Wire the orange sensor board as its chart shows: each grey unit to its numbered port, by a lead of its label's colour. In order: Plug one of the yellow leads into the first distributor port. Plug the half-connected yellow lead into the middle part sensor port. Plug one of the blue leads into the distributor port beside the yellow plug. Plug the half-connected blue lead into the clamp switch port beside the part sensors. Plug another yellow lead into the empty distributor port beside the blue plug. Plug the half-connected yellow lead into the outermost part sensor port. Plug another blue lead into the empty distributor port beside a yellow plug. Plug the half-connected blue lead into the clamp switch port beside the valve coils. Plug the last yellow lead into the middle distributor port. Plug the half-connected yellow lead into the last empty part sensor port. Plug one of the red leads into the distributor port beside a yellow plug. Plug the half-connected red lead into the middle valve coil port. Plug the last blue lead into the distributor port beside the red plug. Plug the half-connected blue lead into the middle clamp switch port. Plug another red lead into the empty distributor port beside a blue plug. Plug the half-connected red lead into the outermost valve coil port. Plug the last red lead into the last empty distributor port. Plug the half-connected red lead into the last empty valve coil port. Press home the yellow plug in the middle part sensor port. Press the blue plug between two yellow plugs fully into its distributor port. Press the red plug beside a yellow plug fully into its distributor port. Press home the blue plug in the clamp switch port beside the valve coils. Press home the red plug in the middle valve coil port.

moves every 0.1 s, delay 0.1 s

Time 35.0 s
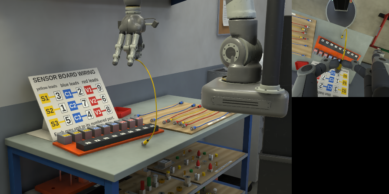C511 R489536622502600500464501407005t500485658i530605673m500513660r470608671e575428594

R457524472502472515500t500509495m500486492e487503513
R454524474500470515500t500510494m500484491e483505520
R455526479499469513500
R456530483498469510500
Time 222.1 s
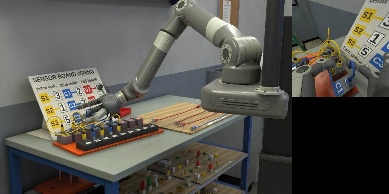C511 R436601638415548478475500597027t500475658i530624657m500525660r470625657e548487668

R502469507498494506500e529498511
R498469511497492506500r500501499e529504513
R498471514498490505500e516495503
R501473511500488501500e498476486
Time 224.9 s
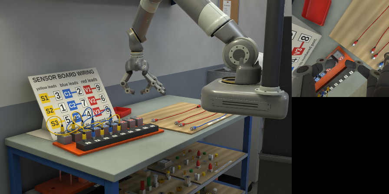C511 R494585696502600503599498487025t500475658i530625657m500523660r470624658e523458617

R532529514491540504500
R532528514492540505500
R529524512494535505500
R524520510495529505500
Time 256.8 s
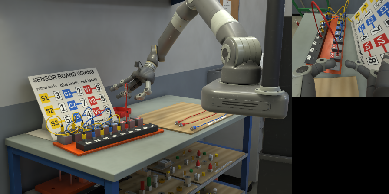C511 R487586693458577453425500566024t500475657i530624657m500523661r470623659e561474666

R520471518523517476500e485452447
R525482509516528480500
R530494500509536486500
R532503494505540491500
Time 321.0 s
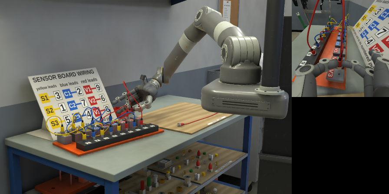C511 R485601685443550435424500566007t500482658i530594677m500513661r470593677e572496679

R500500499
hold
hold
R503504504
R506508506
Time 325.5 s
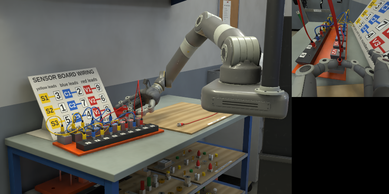C511 R489606690443550435425500566007t500482658i530593676m500512661r470594676e572502681

Rt500496500m500504500
Rt500495500m500505500
Rt500492500i500513494m500509500r500514492
Rt500496500i500522488m500507499r500517491
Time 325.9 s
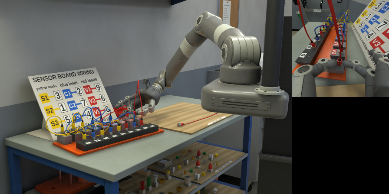C511 R489606689443550435425500566016t500478658i530595676m500517661r470595676e572502681

Ri500520488r500519488
R500500500i500515489r500515489
R500499501i500510492r500513490
R503491503i500507494
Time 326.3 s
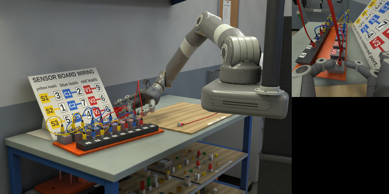C511 R489606690443550435425500566025t500475657i530619662m500523660r470618662e572501681

R506482507501500499500
R509473513504500497500
R511467517508500493500i500501499r500501499e503464488
R511463521516500486500e502450480
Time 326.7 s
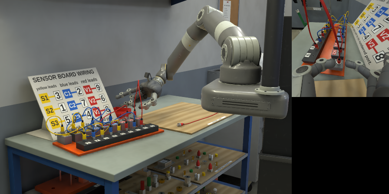C511 R492598694445555437425500566025t500475658i530624657m500523660r470624657e574495679

R511462524523500479500e499443472
R512461526527503475500e498441465
R516462527527509473500e495443459
R522469522522521476500e492448457
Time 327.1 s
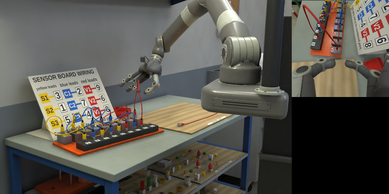C511 R498582705465586463428500569025t500475658i530624657m500523660r470625657e574472668

R526479515515533482500
R530490508508540488500
R531498503503543492500
R531505498501544494500
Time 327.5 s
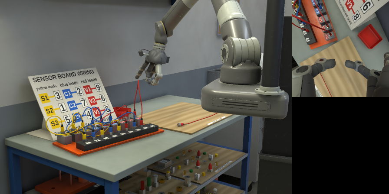C511 R510574712479597494472500596025t500475658i530624657m500523660r470625657e572452650

R531510494501545495500
R531516490500545494500
R532521486498544494500
R531526483497543493500
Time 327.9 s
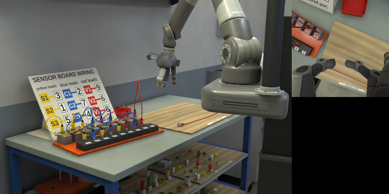C511 R524580709487599506539500592025t500475658i530624657m500523660r470625657e568446640

R531529480496544493500
R527528478495544494500e481506499
R522524479494543495500
R518521480493543496500
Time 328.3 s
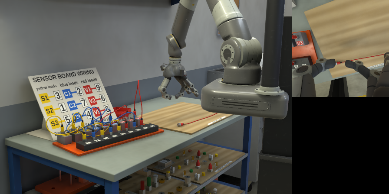C511 R537591700499600504588500547025t500475658i530624657m500523660r470625657e560446637

R514518481493544497500
R511516482493544499500
R509514483493544500500
R507512485493542501500
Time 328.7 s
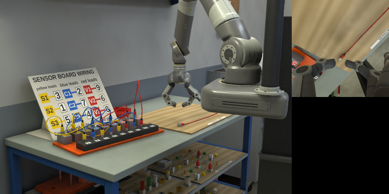C511 R543599692500600492598499482025t500475658i530624657m500523660r470625657e553450639

R505509486493539502500e504503508
R504506490495529502500
R503504494498518502500
R501503496499510501500
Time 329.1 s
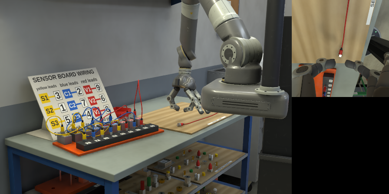C511 R545603687492599486576497435025t500475658i530624657m500523660r470625657e553452642

R500501497499505501500
R501500499499503501500
R501500500
hold
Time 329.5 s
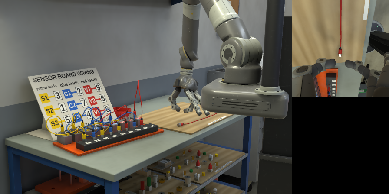C511 R545603686489598486570498429025t500475658i530624657m500523660r470625657e554452642

hold
hold
R500507500499500501500
R500514499498501502500
R501521500497501504500
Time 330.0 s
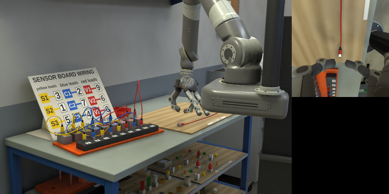C511 R545604685489598485571497429025t500475658i530624657m500523660r470625657e554453644

R501524500496501504500
R501522500497501503500
R500519499
R500515500
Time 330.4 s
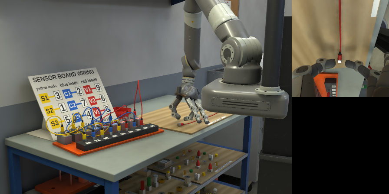C511 R545614685484597480570497428025t500475658i530624657m500523660r470625657e556460653

R500512500
R500509500
R500507500
hold
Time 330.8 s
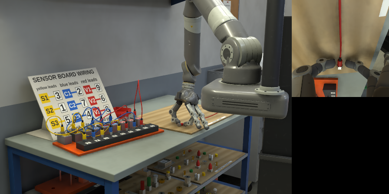C511 R545620685483597480570497428025t500475657i530624657m500523660r470625657e555464656

hold
Rt500501501i500499501m500498500r500499501
Rt500504499i500496504m500493497r500494505
Rt500507498i500493506m500487495r500493506
R501502499t500508497i500492506m500487494r500492506
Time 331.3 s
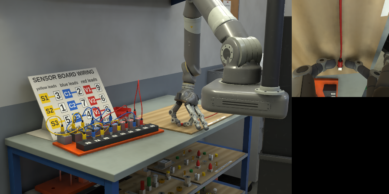C511 R545620685483597481569498428021t500476657i530623658m500521659r470623658e555464657

Rt500507498i500492506m500490496r500492506
Rt500507499i500492506m500492498r500492506
Ri500492505r500492505
R500498499t500508498i500492505m500490496r500492505
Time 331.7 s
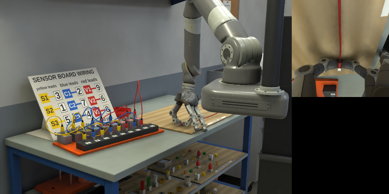C511 R545620685483597481569498428008t500482655i530616664m500513656r470613666e555464657

R500495499t500508497i500492505m500489495r500492505
R499490500t500509497i500492505m500488494r500492505
R499485500t500505498i500492505m500491496r500492504
R500482500t500503499i500492505m500495498r500492504
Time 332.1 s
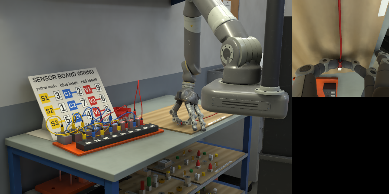C511 R545618685483597480569497428007t500483656i530607670m500513658r470603672e555463655

R500481500i500491504r500494503
R500484500i500492504m500494497r500496502
R500489500
hold
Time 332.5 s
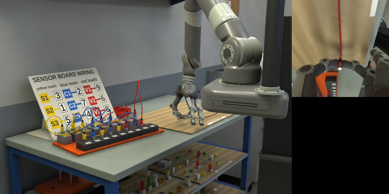C511 R545610685483597481569498428007t500483657i530597675m500513659r470595676e556457650

R500499500
hold
hold
R499495504499494501500
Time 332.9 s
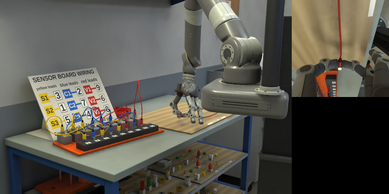C511 R545609685483597480569497428007t500483657i530594676m500513659r470595676e556457649

R497488508497486503500e507500504
R495481513495477504500e508502506
R495475517494469504500t500503499
R493470521492462504500t500504499m500492496
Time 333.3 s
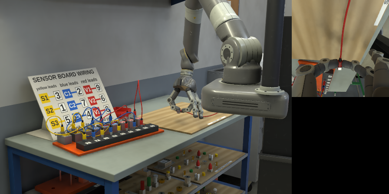C511 R544603689485595472586498449007t500483657i530594676m500513659r470595676e558457651

R492467523491459504500t500505498m500491495
R493465524490457502500t500506497m500489494
R493463524489457500500t500507496m500488493
R492462524489457498500t500508496m500487493
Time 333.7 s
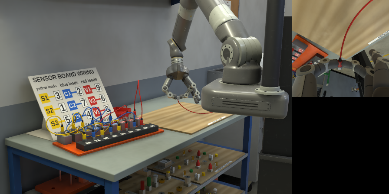C511 R542588699505590456600499510007t500483658i530594676m500513659r470594676e557461655

R493461524489456496500m500487492
R494459524490456495500t500509496m500485492
R494458524491457493500
R496457524493457492500
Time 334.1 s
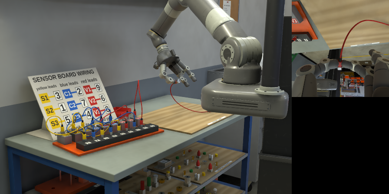C511 R540570710539582458573500568006t500483658i530594676m500513659r470594676e550469658

R496456525495456491500
R497460524497456492500
R497466523499456494500e498476475
R497473523500455497500
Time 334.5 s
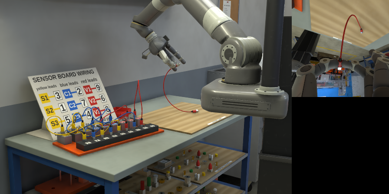C511 R539552721566575489516500599006t500483658i530594676m500513659r470594676e542467651

R497479523500455500500
R496487522499455503500
R496493521498455506500
R496499519495456508500
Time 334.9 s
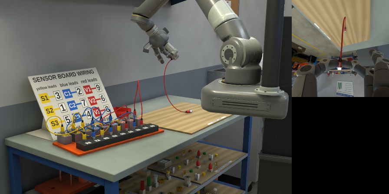C511 R538544733557576531451501587006t500483658i530594676m500513659r470594677e549452640

R497504516493457508500
R498507511492458507500
R499508505492459506500e540485492
R501509499493463505500e537489495
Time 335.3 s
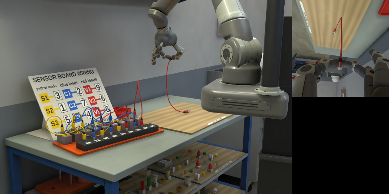C511 R536546739523584548409502541006t500483658i530594676m500513659r470594677e565442633

R502510494493467503500
R502511490493469502500
R503512486494470501500
R505513481494470501500
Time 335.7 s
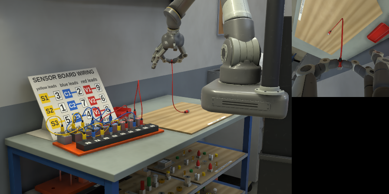C511 R536550736498590544400501492006t500483658i530594676m500513659r470594677e579439631

R505514476493469500500m500485490
R506517471493467498500
R507520468494466498500
R508523463494463497500e535508508
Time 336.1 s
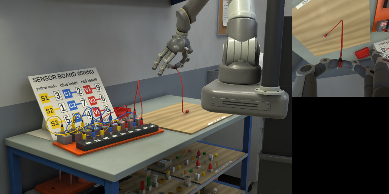C511 R538557725482593531415501447006t500483658i530594676m500513659r470594677e591439632

R508527459493459495500e534512513
R508531457494457493500e527513516
R507534457495456491500
R505535457496457490500
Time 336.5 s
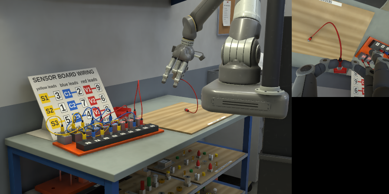C511 R542569707479597510462501407006t500483658i530594676m500513659r470594677e604443636

R503536458497458488500
R500534461500461486500
R495530464503464484500
R491526467506468481500e458501509
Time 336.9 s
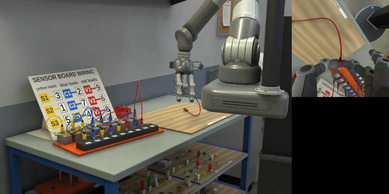C511 R543584689495600500524501403006t500483658i530594676m500513659r470594677e603447643

R486521471509473480500e455505510
R484517475511477479500e455510514
R481514478514480480500e452516517
R478511481517483481500e447521518
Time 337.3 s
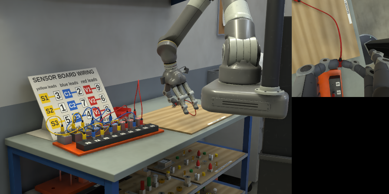C511 R538593678522596517561500421006t500483658i530594676m500513659r470594677e585449648

R476509483518485481500e441528517
R475509484519486483500e435534513
R474510484521486484500e431538508
R474509485520487486500e430539499
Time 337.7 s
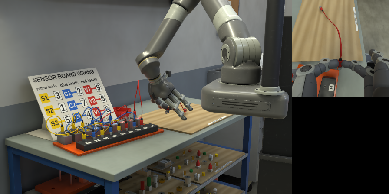C511 R528597672538579547578500438006t500484658i530594676m500513659r470594677e561460655

R473510489516490490500e436531487
R473510494511494494500e450523483
R475509498506498497500t500507497m500486491e466519488
R478508501503500498500t500508496m500489495e478515493
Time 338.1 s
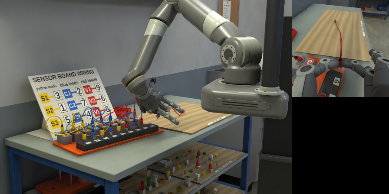C511 R517601668540563567586500449006t500484658i530594676m500513659r470594677e535474652

R483506502502500499500t500505498i500499500m500494498r500499500e486511496
R488504501m500494497
R492502500
R496502500i500501500m500493496r500501500
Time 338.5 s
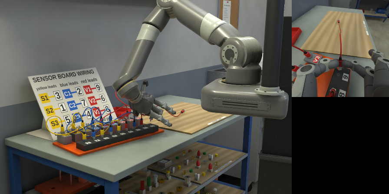C511 R510603669541560568586500448006t500484658i530593677m500513660r470593677e528479650

hold
R499500500
hold
hold
hold
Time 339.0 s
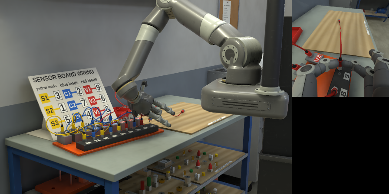C511 R509604669541560568586500448006t500484658i530594677m500513660r470595677e527480650

R499506497502500499500
R498510494503500498500
R497509495
R499506498t500505497m500492496
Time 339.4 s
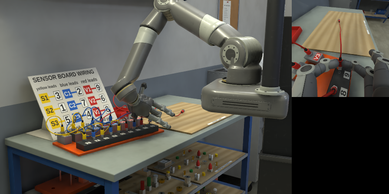C511 R508606668542558570586500448006t500484658i530594677m500513660r470594677e524482648

R501505500t500506497m500491495
R500505499t500507496m500489494
R497503496t500508496m500488493
R496502493t500509495m500486492
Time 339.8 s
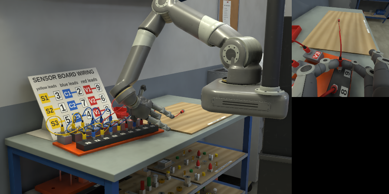C511 R508608667542558570585500448006t500484658i530594677m500513660r470594677e523484648

R495502492499499500500t500510494m500485491
R494502491499499501500t500510494
R494503491499499501500m500484491e499504502
R494504490498499500500e499505503
